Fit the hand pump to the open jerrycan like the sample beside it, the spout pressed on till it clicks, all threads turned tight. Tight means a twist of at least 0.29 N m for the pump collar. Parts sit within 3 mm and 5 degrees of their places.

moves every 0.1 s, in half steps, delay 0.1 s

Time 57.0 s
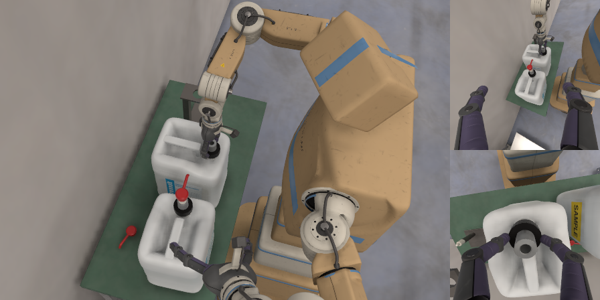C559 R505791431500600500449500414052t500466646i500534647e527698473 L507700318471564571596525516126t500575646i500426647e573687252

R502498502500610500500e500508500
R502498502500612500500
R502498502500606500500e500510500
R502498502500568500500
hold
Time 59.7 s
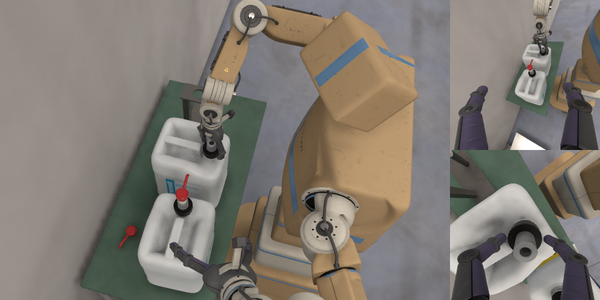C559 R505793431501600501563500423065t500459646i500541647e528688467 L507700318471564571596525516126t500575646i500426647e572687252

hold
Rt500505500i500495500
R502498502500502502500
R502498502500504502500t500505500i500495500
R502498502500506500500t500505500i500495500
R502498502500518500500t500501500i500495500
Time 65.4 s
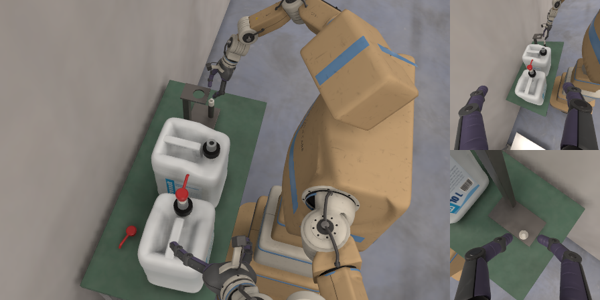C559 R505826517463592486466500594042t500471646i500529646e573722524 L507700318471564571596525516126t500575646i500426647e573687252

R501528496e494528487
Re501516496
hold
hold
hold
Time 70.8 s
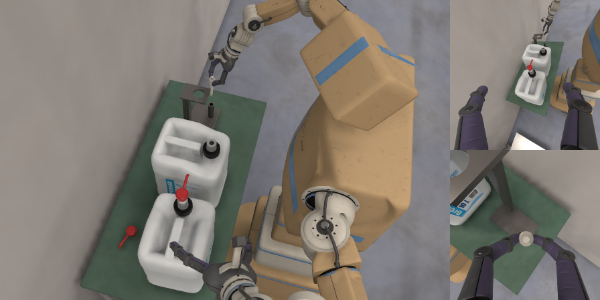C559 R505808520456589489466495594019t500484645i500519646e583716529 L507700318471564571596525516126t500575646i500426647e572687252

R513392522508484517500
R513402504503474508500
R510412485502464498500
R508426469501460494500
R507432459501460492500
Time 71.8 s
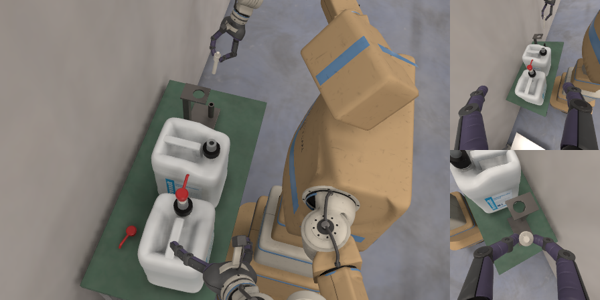C559 R509768509461588472424487564019t500484645i500519646e589702532 L507700318471564571596525516126t500575646i500426647e572687252

R497472402501460492500
R496474392501460492500
R493478388501462492500e422472474
R493480382499462492500e419466468
R493482386499466494500e422466460
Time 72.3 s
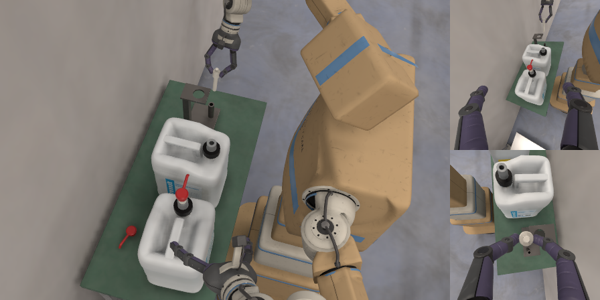C559 R508762483480590462406493534019t500484645i500519646e572698527 L507700318471564571595525516126t500575646i500426647e572687252

R493484386501468494500e419472454
R493486384501470494500
R494486390499472496500
R492486396499474496500
R495490418499480496500
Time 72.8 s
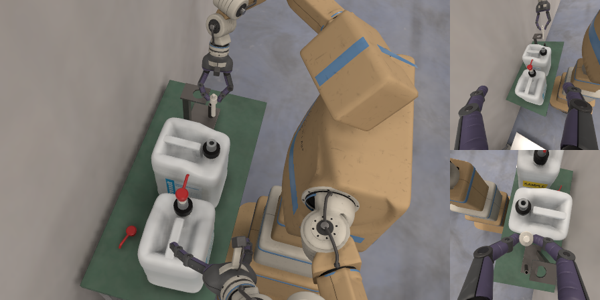C559 R506759454496592460400498506019t500484645i500519646e552691514 L507700318471564571596525516126t500575646i500426647e572687252

R499492444500488498500
R503494475498494500500
R503496494
hold
hold
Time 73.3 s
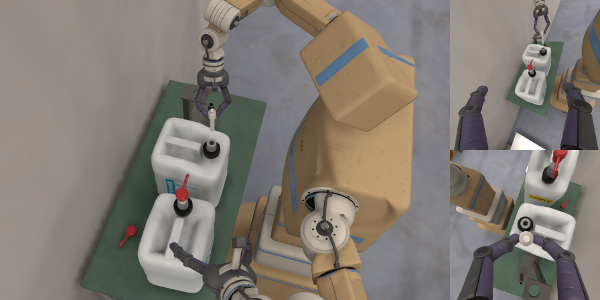C559 R505757441502592460400500495019t500484645i500519646e543690506 L507700318471564571596525516126t500575646i500426647e572688252

R503500479500500502500
R505502459
R504506455501500504500
R503508463
R503514479e491506491
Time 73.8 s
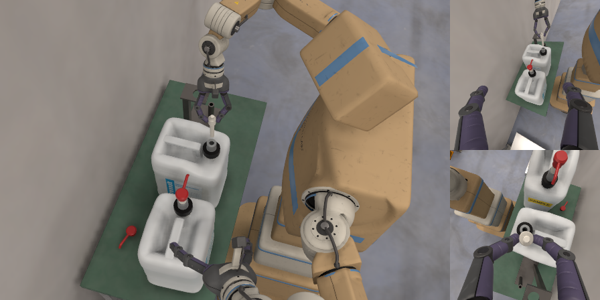C559 R505758434501592460400499495019t500484645i500519646e541691502 L507700318471564571596525516126t500575646i500426647e572687252

R505520491i500485494e495506495
R504526499
R502532502
R502546502
R502564502
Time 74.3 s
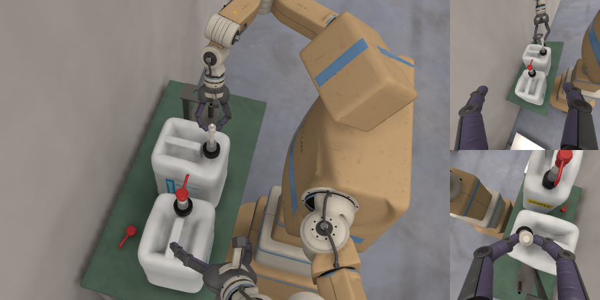C559 R505764431500592460400498495018t500484645i500519646e539694501 L507700318471564571596525516126t500575646i500426647e572688252

R504566503
R502556502
R502538502
R502524502
R502508502
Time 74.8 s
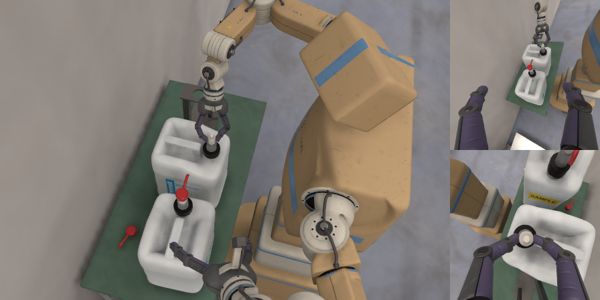C559 R505779431500592460400498495018t500484645i500519646e539703500 L507700318471564571596525516126t500575646i500426647e572688252

hold
hold
Rt500505499i500492498
R502498502500502500500t500499500i500499500
Rt500498500i500502500
R504494501498500502500t500496500i500504500
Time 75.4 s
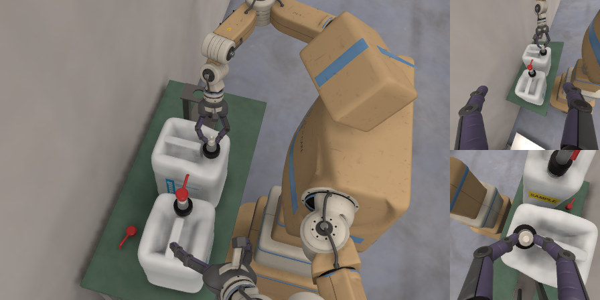C559 R505780431500592460400498496021t500482646i500519646e539704500 L507700318471564571596525516126t500575646i500426647e572688252

R504474501497498508500t500492500i500507500
R506452501494498517500t500492500i500507500
R511446494489498522500t500495500i500503500
R522454485483496520500e531494538
R536478469475494507500
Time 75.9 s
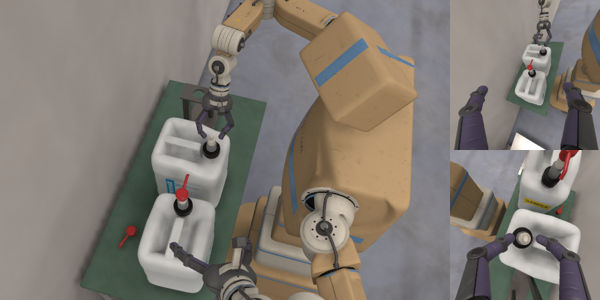C559 R507772430490589455401486495036t500474646i500526646e542702506 L507700318471564571596525516126t500575646i500426647e572688252

R546500454469492494500
R552512449466490486500
R554510449464490485500
R551506457464494487500
R548502463466496488500
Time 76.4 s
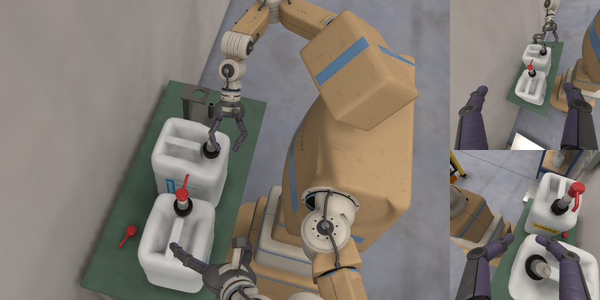C559 R518772418499574432401491492036t500474646i500526646e548711511 L507700318471564571596525516126t500575646i500426647e572687252

R537500475473498491500
R524498483481498494500
R513498492490500497500
hold
hold
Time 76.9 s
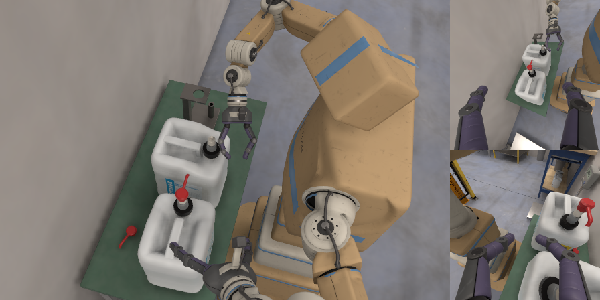C559 R525772412503561421400495492036t500474646i500526646e553720513 L507700318471564571596525516126t500575646i500426647e573687252

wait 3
R504498501
R504500501
hold
R502498502
hold
hold
B500501494
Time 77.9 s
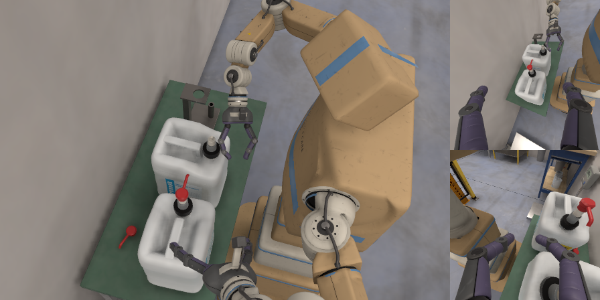C559 R525772412503561421400495492036t500474646i500526646e554720513 L507700318471564571596525516126t500575646i500426647e572687252

B500502484
B499503472
B498504460
B498506449
B498507440
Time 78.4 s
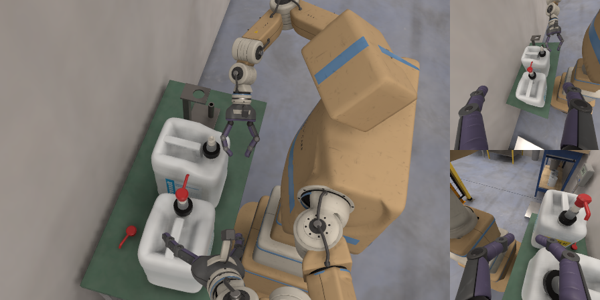C559 R527772415498561421400495499036t500474646i500526646e563720514 L502700323477564573596525509126t500575646i500426647e563687252

B498507433
B497508425
B497509420
B497509419
B497509416
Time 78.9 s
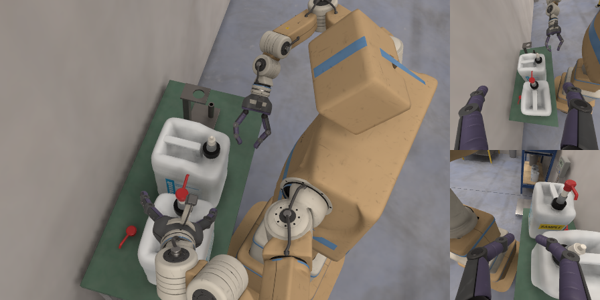C559 R535772425478561423403495523036t500474646i500526646e594720512 L488700341495564576596525485126t500575646i500426647e530687258

B497509417
B498509420
B498508425
B498507432
B498507441
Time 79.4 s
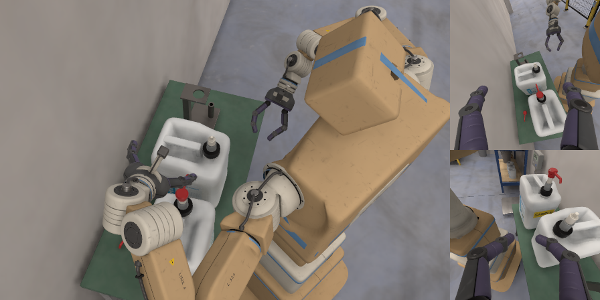C559 R547772434457561433414495550036t500474646i500526646e628720501 L478700367517564575587525458126t500575646i500426647e494687275

B498506449
B498504459
B499503471
B499502483
hold
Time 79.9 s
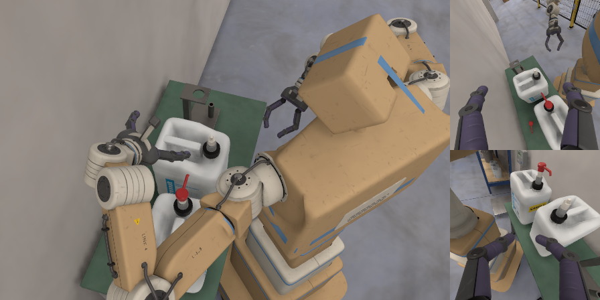C559 R555772437447561441423495564036t500474646i500526646e646720489 L476700383529564571579525444126t500575646i500426647e477687290

hold
hold
hold
L488518502494494501500t500496500i500505500
L470540504488486500500t500488500i500512500
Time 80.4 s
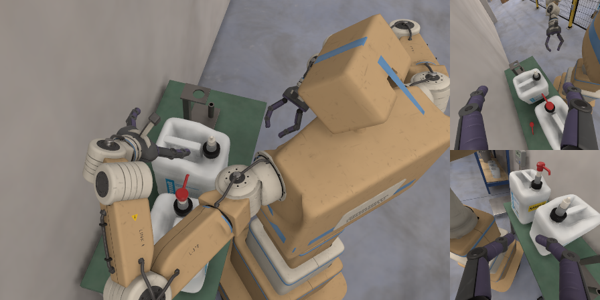C559 R555772437446561441424495565036t500474646i500526646e647720489 L476700384530564570579525444126t500575646i500426647e476687291

L454566504480480499500t500488500i500512500
L448580505478476499500t500490500i500511500
L446592507476474499500t500493500i500511500
L451596508476474501500t500495500i500511500
L455600508478474501500t500495500i500511500
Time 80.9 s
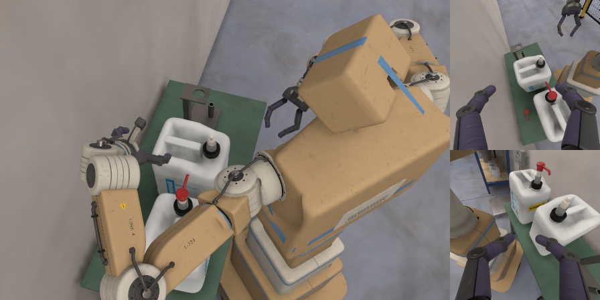C559 R555772437446561441424495565036t500474646i500526646e647720489 L464717385520575563587515454102t500560646i500442647e473685293

L459598507478476501500t500494500i500511500
L461598507480476501500t500493500i500511500
L461602509480478501500t500492500i500511500
L465602509480478503500t500492500i500505500
L467606508480478503500t500492500i500505500
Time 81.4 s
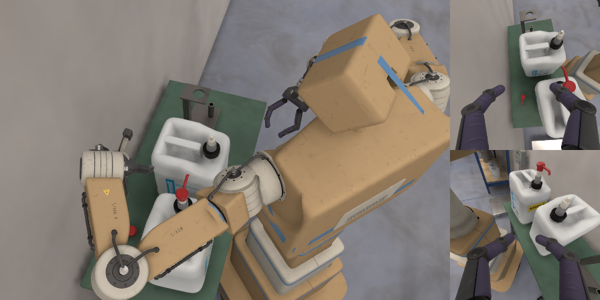C559 R555772437446561441424495565036t500474646i500526646e647720489 L452744387510585551595507470076t500550646i500458647e466688300

L469604508482480502500t500492500i500504500
L469606510482480500500t500492500
L473604510482480500500t500500499i500506499
L473606512482480500500t500491498i500518496
L475608511482480502500t500496499i500505499
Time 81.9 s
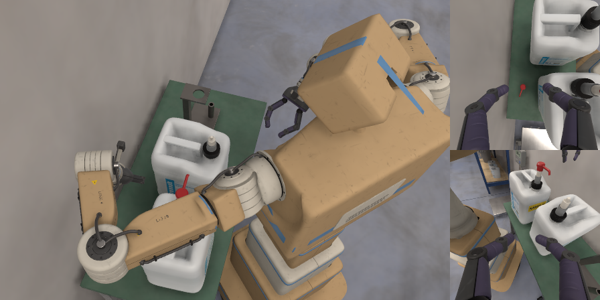C559 R555772437446561441424495565036t500474646i500526646e647720489 L443772389503593537599502486058t500539646i500464647e456697312

L475608511482480502500t500487499i500512498
L477608511484480502500t500501501i500490502
L479608511484482502500
L484608502486486502500
L489610491490490501500
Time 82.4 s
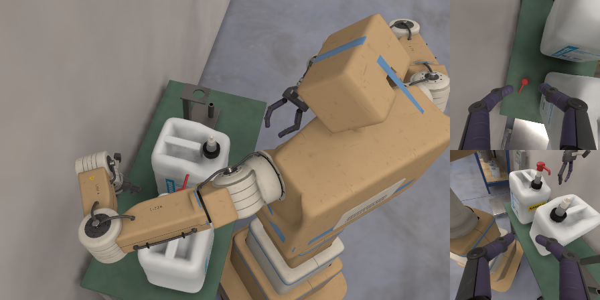C559 R555772437446561441424495565036t500474646i500526646e647720489 L436800391498597523600501502048t500534646i500469646e452714327

L495608478496494501500e507546525
L500608472498496500500
L503604473
L505608475
L503606479502500500500
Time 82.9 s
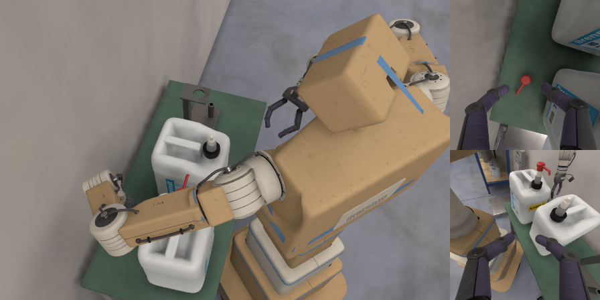C559 R555772437446561441424495565036t500474646i500526646e647720489 L434829386499598517600500508055t500536646i500465647e454727334

L502598484
L503576490
L503550494
L501526496
hold
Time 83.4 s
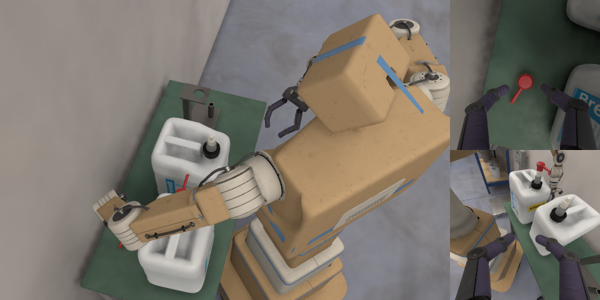C559 R555772437446561441424495565036t500474646i500526646e647720489 L434851382499598518600499507055t500536646i500465647e460741342

L502498500
hold
hold
hold
L504494499
L504492501
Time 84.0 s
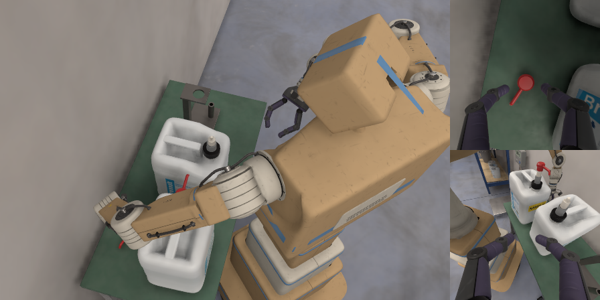C559 R555772437446561441424495565036t500474646i500526646e647720489 L434853382499598518600500508055t500536646i500465647e461742343

hold
hold
hold
L504512499
L504528499
L504534499
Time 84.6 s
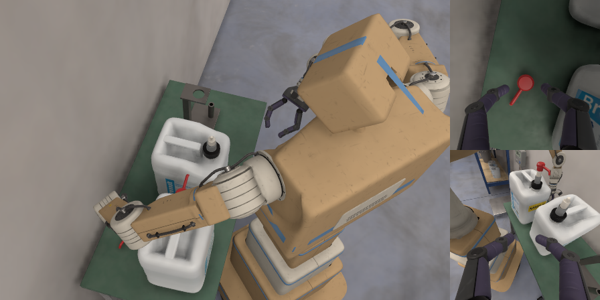C559 R555772437446561441424495565036t500474646i500526646e647720489 L434853383499598518600500508055t500536646i500465647e461742343

L504532499
L504528499
L502522500
L502510500
hold
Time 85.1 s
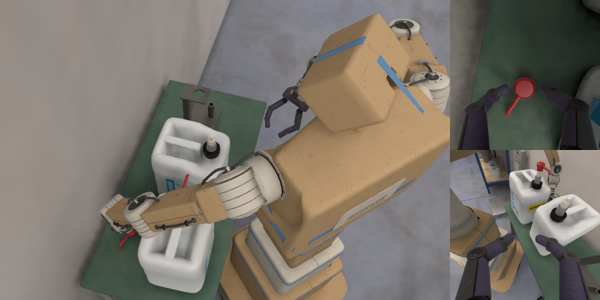C559 R555772437446561441424495565036t500474646i500526646e647720489 L435862383499598518600499507055t500536646i500465647e467749353

hold
hold
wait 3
L504494497
hold
hold
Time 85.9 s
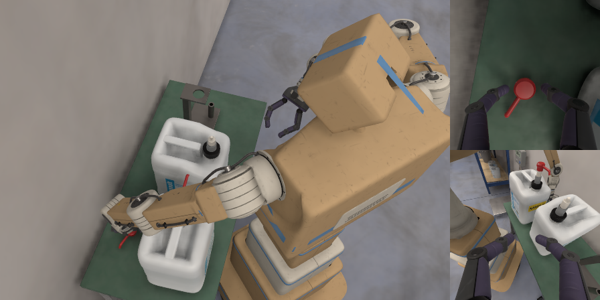C559 R555772437446561441424495565036t500474646i500526646e647720489 L435862383499598518600500508055t500536646i500465647e467750354

hold
Lt500495500i500505500
hold
Lt500495500i500505500
Lt500495500i500505500
Lt500495500i500505500
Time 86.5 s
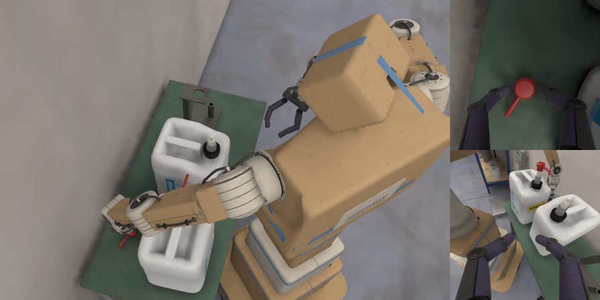C559 R555772437446561441424495565036t500474646i500526646e647720489 L435862383499598518600500508046t500531646i500469647e467750353

Lt500495500i500505500
Lt500495500i500505500
Lt500495500i500505500
Lt500496499i500506498
Lt500487495i500520493
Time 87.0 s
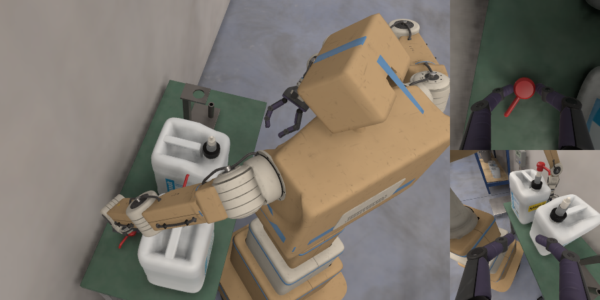C559 R555772437446561441424495565036t500474646i500526646e647720489 L435862383499598518600500508035t500525646i500474647e467750353

Lt500479491i500532486
Lt500476490i500534484
Li500535485
hold
hold
L502470500
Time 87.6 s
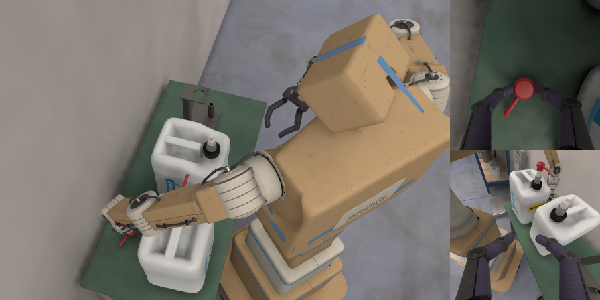C559 R555772437446561441424495565036t500474646i500526646e647720489 L435862383499598518600500508031t500523645i500475646e467750353

L502440500
L502408502e450432426
L503392506
L502380512
L502382518500500500500
